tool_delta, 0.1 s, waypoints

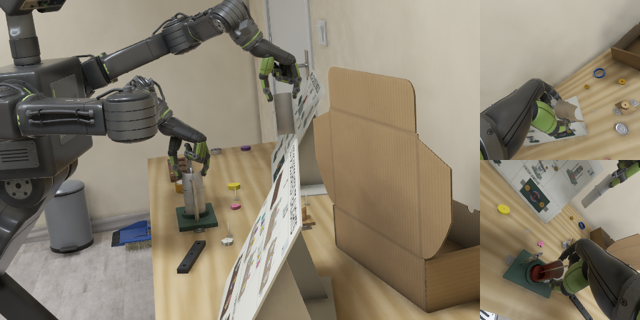R -155 406 1477, -2 99 -10, 99 3 12, 27, tips 15 17 124, 15 73 125, 6 45 63, -10 43 56, -22 41 51. L 75 253 1531, 0 100 0, -99 0 -16, 27, tips 14 -17 124, 15 -74 125, 7 -45 63, -10 -43 56, -22 -42 51. Base. Camera 525, -3 25 97, 99 10 0

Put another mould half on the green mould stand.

R500500504500500500485t501515498i502485497m500500500r500500500l501499501 L500500500500500500486t502485498i502514498m500500500r501501500l501501501 B500499500
